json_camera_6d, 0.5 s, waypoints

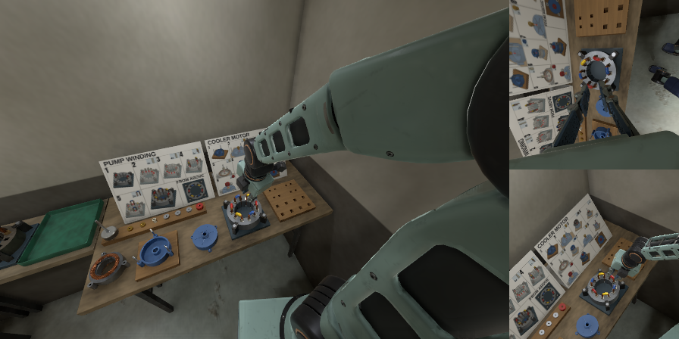R -23 87 613, -14 46 88, 58 76 -30, 24. Base. Camera 695, 0 -74 -67
{"arm": {"position": [-0.023, 0.087, 0.613], "rotation": [0.801, -0.468, 0.374, 0.581, 0.757, -0.298], "gripper": 0.024}, "base": [0.000, 0.000, 0.000]}

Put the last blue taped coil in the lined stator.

{"done": true}
